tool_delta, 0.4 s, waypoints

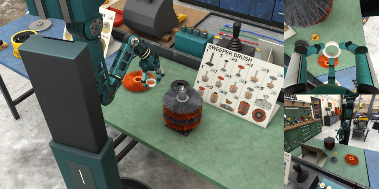R -33 1013 1233, 1 100 1, -100 1 8, 46, tips 0 -30 152, 27 16 151, -27 16 151. Base. Camera 1217, -5 66 75, 100 7 0

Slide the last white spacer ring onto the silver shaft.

R559373420502500535486t500531485i462479476m538478475 B500500500
